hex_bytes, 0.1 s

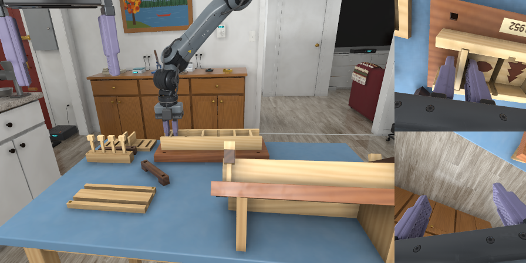R -163 37 324, 0 100 0, 89 0 46, 94. L -112 351 852, 0 100 1, 100 0 -9, 20. Base. Camera 1263, -2 37 93, 100 5 0

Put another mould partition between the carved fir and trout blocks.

8008008008008008000007FF8007B5800800800C9D800800800
